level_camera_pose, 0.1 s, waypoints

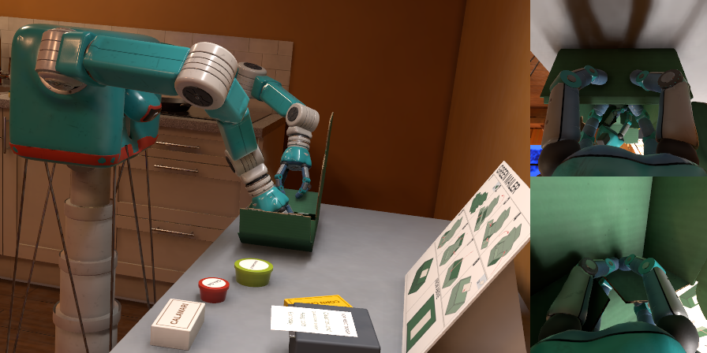R 90 415 1296, 54 84 -7, 48 -37 -80, 4, tips 0 -7 122, 7 0 122, 0 10 123, -7 0 123. L 100 366 1525, -7 91 -42, 79 31 52, 41, tips 0 27 122, 27 0 121, 0 -28 122, -28 0 121. Base. Camera 433, 2 21 98, 100 -9 0
R523604574554584493548463420004t500500500i500500500m500500500r500500500 L525591631493591458579531552041t500500500i500500500m500500500r500500500 B500500500

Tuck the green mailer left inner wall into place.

R523607574554584492547462421000t500509495i488500493m499487493r512500493 L525592631493590458579531552040i498500500m500501499r501500500 B501500500
